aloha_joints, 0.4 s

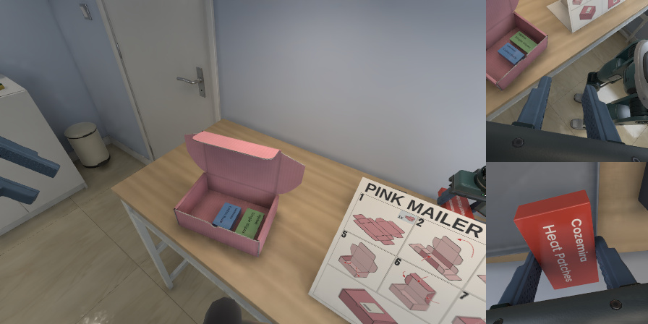R joints 87 76 -111 70 -90 51 -153, 470 -617 91, 27 -15 -95, 50 86 0, 57. L joints 89 86 -69 119 -41 79 -54, 336 240 377, 0 -75 -67, -100 0 0, 36. Torso joints 501. Base. Head -4 40. Camera 114 -6 578, 76 -5 -64, -7 -100 0
[1.546, 1.506, -1.197, 2.070, -0.714, 1.378, -0.943, 0.33, 1.512, 1.329, -1.936, 1.214, -1.578, 0.882, -2.679, 0.52, 0.501, 0.000, 0.000, 0.000, -0.071, 0.699]

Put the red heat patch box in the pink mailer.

[1.546, 1.507, -1.197, 2.070, -0.714, 1.378, -0.944, 0.33, 1.715, 1.418, -1.802, 1.463, -1.690, 1.206, -2.601, 0.50, 0.501, 0.000, 0.000, 0.000, -0.072, 0.699]
